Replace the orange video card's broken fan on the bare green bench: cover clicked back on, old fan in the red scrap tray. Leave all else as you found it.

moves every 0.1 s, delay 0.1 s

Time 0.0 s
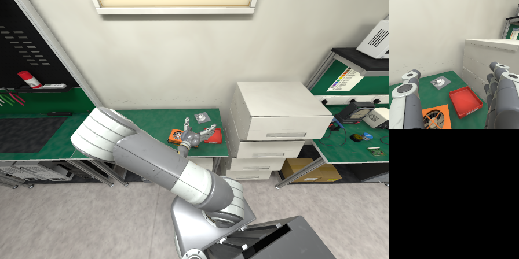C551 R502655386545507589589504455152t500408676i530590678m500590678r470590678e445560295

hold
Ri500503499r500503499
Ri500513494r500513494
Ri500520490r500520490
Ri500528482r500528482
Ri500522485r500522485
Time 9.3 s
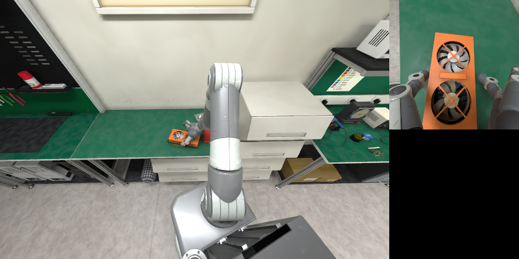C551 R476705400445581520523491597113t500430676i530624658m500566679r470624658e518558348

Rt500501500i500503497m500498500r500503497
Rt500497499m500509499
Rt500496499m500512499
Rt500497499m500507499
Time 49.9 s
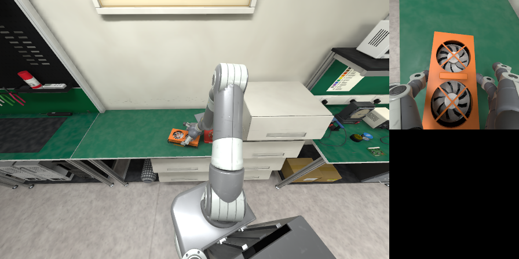C551 R476704401443580521524491597099t500435676i530595677m500557678r470595676e522558348

R501503500
hold
hold
R500503500
R500505500
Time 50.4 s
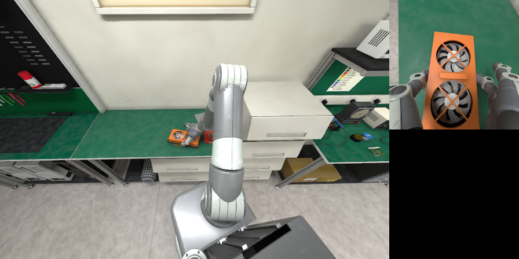C551 R476706401444580521524491597099t500434676i530595677m500557678r470595676e522559349

R500507500500500500500
R500510500
R500513500
R500514500
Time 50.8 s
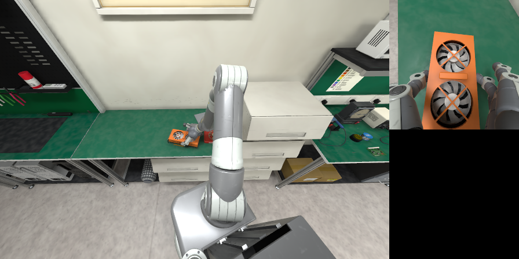C550 R475706401443579522524491597099t500435676i530595677m500557678r470595676e522560350

R500512500
hold
hold
R500510501
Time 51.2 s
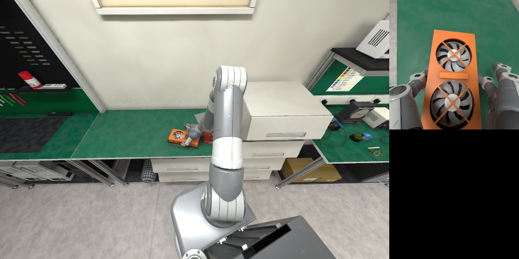C550 R475708401443579521524492597099t500435676i530595677m500557678r470595676e523561351

R500512500
hold
hold
hold
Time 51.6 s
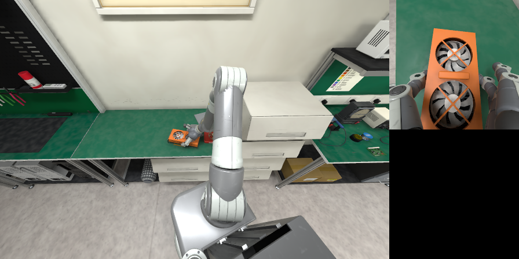C551 R475709401443579521524492597099t500435676i530595677m500557678r470595676e523562351

R500510500
R500512500
hold
R500510500
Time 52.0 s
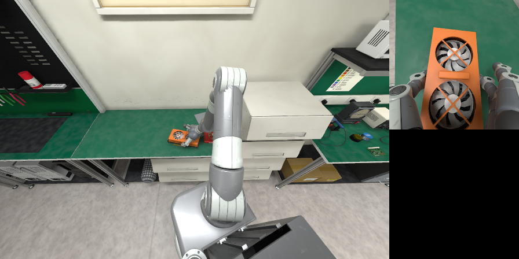C550 R475709401443579521524492597099t500435676i530595677m500557678r470595676e523563352

hold
hold
R500505500
R500502500t500520500m500470497
R500501500t500507500m500490500
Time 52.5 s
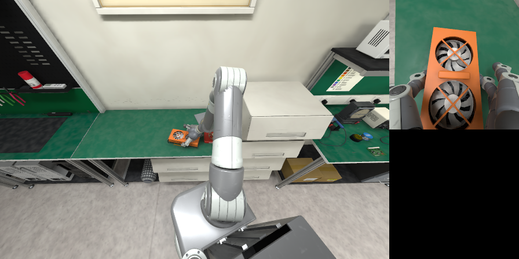C551 R476709401443579521524492597099t500435676i530595677m500557678r470595676e523562351

Rt500499500m500501500
Rt500498500m500502500
hold
hold
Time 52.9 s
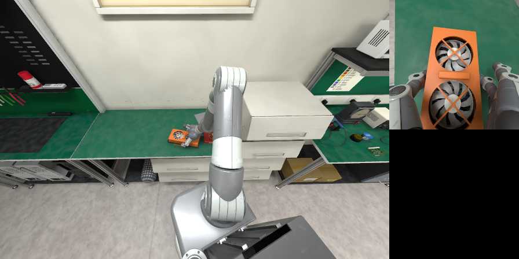C551 R476709401443580521524491597104t500432675i530595677m500560678r470595676e523562351

hold
R500497500
R500491500
R500482500
R499477500
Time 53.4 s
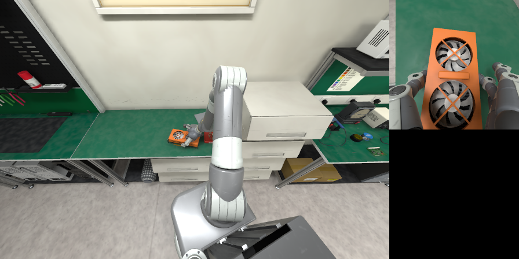C551 R476708401443580521524491597105t500432675i530595677m500560678r470595676e522561350

R498481500497500501500t500501501
R498489501494499502500
R499496501494499502500t500499500i500512493m500507500r500512494
R499500500495500501500i500520488r500519490
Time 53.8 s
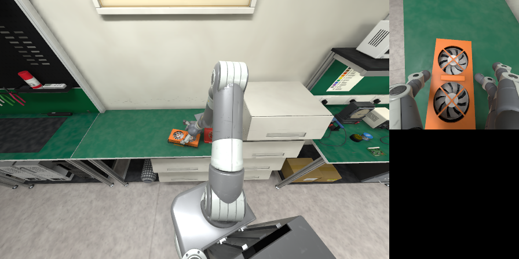C551 R475700401442580518524496597104t500432676i530595677m500560678r470595676e520556346

Rt500500499i500520487r500519489
Rt500502500i500516489r500514490
Rt500501500i500512491r500509493
Rt500498500i500509493m500491500r500510491
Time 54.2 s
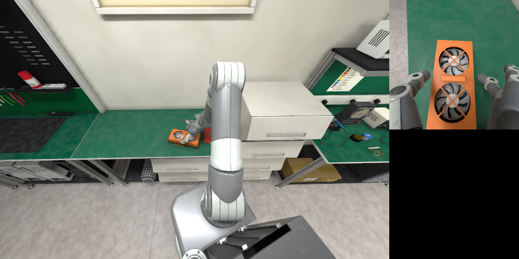C551 R475700401442580514524500597111t500432676i530616664m500566678r470615665e519556346

Rt500506500m500488500
Rt500510500m500488500
Rt500511500m500488500r500502498
Rt500509500m500488496
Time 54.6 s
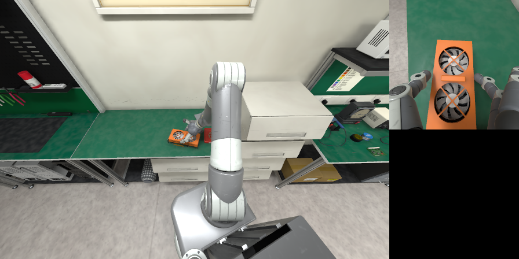C551 R475700401442580514524500597097t500436676i530625657m500556678r470624657e519556346

Rt500507500m500492498
Rt500507500m500500501
Rt500508500
Rt500510496
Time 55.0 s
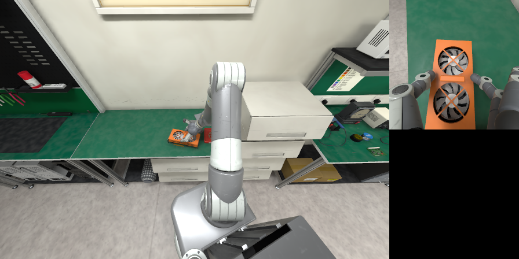C551 R475700401442580514524500597081t500445676i530625657m500549677r470624657e519556346

Rt500501500m500491498r500499501
Rt500506500i500497503m500479495r500496504
Rt500508500i500499501m500490499r500499501
Rt500518497i500496503m500479497r500494505
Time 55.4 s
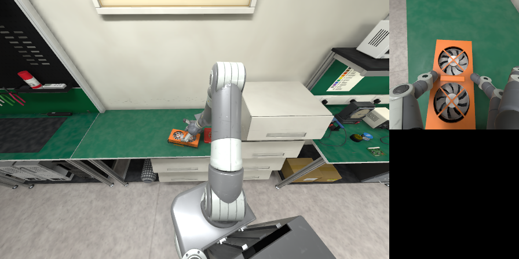C551 R475700401442580514524500597076t500449675i530624657m500548677r470624658e519556346

Rt500527495i500493506m500467494r500492506
Rt500524495i500492506m500466493
Rt500525495i500492506m500462491r500492506
Rt500525495i500492506m500461491r500492505
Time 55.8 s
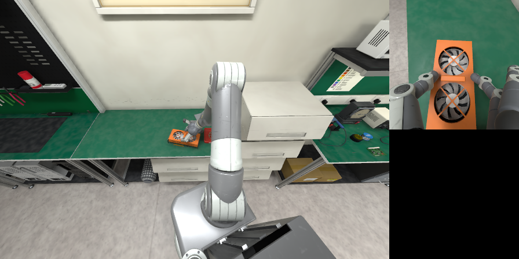C551 R475700401442580514524500597075t500451675i530618663m500550678r470616664e519556346

Ri500492505r500492505
Ri500492505r500492505
R500501500i500493504r500492505
R500503500i500492504r500492505
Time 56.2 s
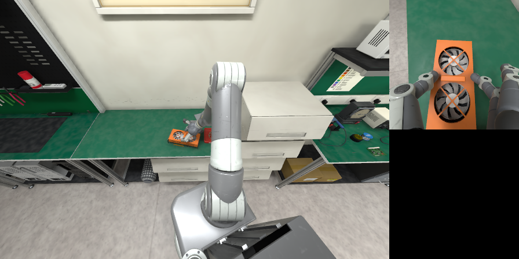C551 R475700401442580514524500597075t500451675i530607670m500550678r470607669e519556346

R500506500i500493504r500491504
R500510500i500493503r500493504
R500513500i500494503r500495502
R500514500
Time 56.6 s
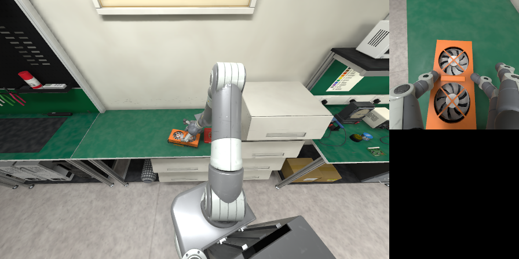C550 R475700401441580514524500597075t500451675i530599674m500550678r470597675e519557348

R500514500
hold
R500513500
hold
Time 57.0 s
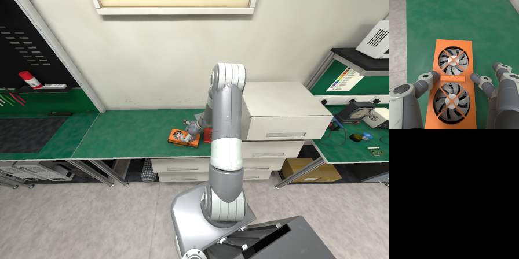C550 R475701402441579515524499597075t500450675i530595676m500549678r470595676e520558348

hold
R499509499
R499505499
R500500500
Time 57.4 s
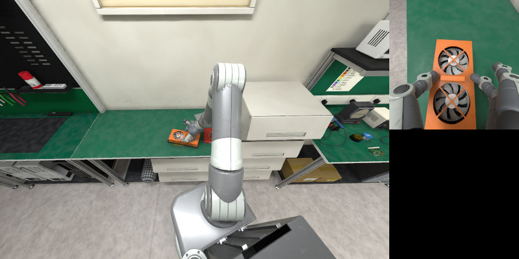C550 R475701401441579515523500597076t500449676i530595676m500549678r470595676e520558348

R500497500
R500496500
hold
hold
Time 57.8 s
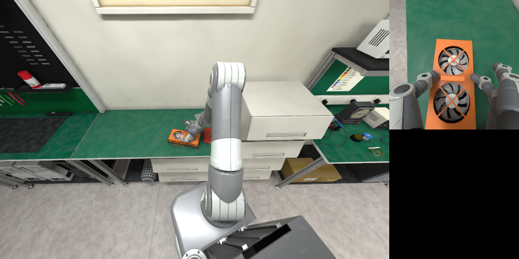C551 R475700401442580514523500597076t500450676i530595676m500549678r470595676e519557346

R500500499500500500500
hold
hold
hold
Rt500517497m500476496
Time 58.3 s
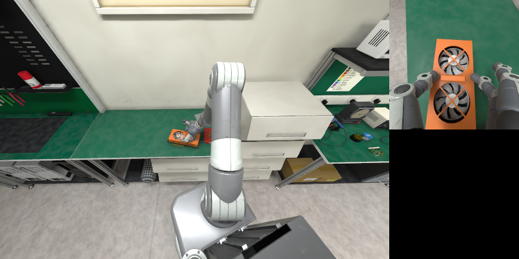C551 R475701401442580514524499597076t500450676i530595676m500550678r470595676e519557347

Rt500503500m500496500
Rt500499500m500501500
Rt500497500m500502500
R500497500t500498500
R500491500t500496501m500503500
R499483499t500485501i500511494m500516500r500511494
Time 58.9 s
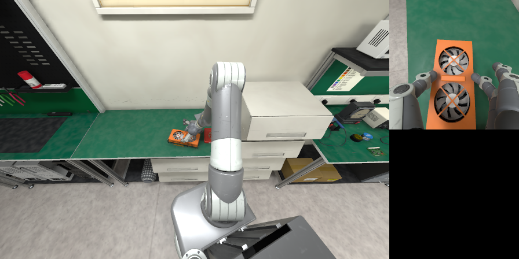C551 R475699401442580514524500597080t500448676i530595676m500551678r470595676e519556346

R497473497t500482501i500517491m500517500r500520489
R494466494t500484500i500523486r500520488
R492465491t500492499i500516489r500515490
R492469491i500510492r500512491
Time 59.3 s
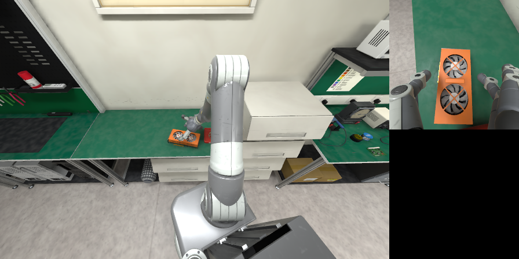C551 R473687399442580515524499597112t500432677i530615665m500567679r470613666e517548339

R494479493499500501500t500499499i500505496
R497488497t500499499i500508493r500506495
R499496499
Rt500499500i500505496
